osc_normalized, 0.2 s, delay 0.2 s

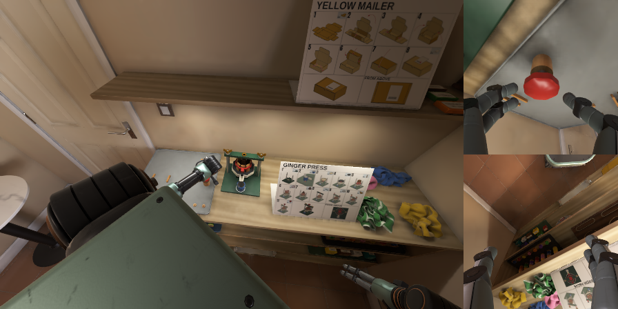R 420 -269 1036, 25 0 -97, 0 100 0, 126, tips 0 -75 146, 12 74 147, -12 74 147. L 397 513 946, 9 46 -88, -98 18 -1, 63, tips 0 41 140, 12 -40 141, -12 -40 141. Base. Head 41 48. Camera 111 53 1705, 50 44 -74, 66 -75 0

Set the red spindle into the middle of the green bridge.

[0.000, 0.000, 0.000, 0.000, 0.000, 0.000, -1.00, 0.000, 0.000, 0.000, 0.000, 0.000, 0.000, 0.000, 0.000, 0.000, -0.001, -0.001, -0.048, 0.000, 0.000, 0.000, 0.16, 0.000, -0.007, -0.013, 0.000, 0.012, -0.018, 0.000, 0.015, -0.020, 0.000, 0.000, 0.000, 0.000, 0.000]
